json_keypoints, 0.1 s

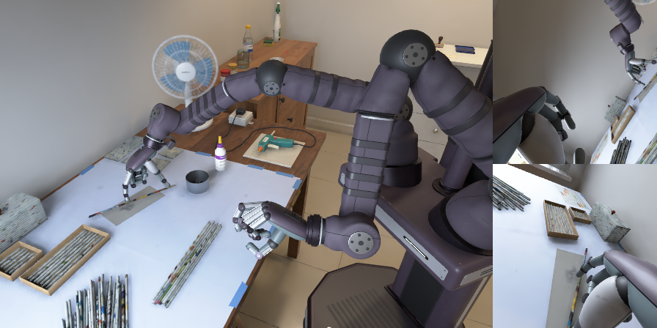R 755 -442 31, -5 17 -98, 99 16 -2, 82, tips 15 -25 137, 15 109 141, 6 35 80, -8 32 71, -22 32 63. L 599 1 181, 79 -21 -57, -35 61 -71, 16, tips 15 -19 122, 16 -64 122, 7 -35 79, -9 -32 70, -22 -32 62. Camera 789 505 739, -31 -77 -56, -93 36 1
{"right": {"points": [761.7, -462.0, 149.5, 705.4, -449.8, 32.7, 805.6, -433.8, 30.1], "thumb": [15.4, -24.8, 137.3], "index": [15.4, 108.9, 140.9], "middle": [6.2, 34.6, 80.5], "ring": [-8.4, 32.4, 70.7], "little": [-22.0, 31.6, 63.1]}, "left": {"points": [504.2, 26.1, 249.4, 592.9, 11.8, 167.9, 605.5, -9.9, 193.1], "thumb": [14.9, -19.0, 122.0], "index": [15.5, -64.2, 122.4], "middle": [7.0, -34.8, 79.3], "ring": [-8.8, -32.4, 69.8], "little": [-22.3, -31.9, 62.5]}}

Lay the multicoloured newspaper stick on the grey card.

{"right": {"points": [751.8, -460.7, 189.2, 700.9, -447.9, 69.9, 801.4, -434.1, 71.6], "index": [15.3, 109.0, 140.8], "middle": [6.3, 34.5, 80.3], "ring": [-8.4, 31.5, 71.3], "little": [-21.9, 31.2, 63.4]}, "left": {"points": [504.0, 26.2, 249.5, 592.6, 12.1, 167.8, 605.4, -10.0, 193.5], "thumb": [14.9, -18.9, 122.0], "index": [15.6, -64.3, 122.3], "middle": [7.0, -34.7, 79.1], "ring": [-8.8, -32.3, 69.9], "little": [-22.3, -31.9, 61.9]}}
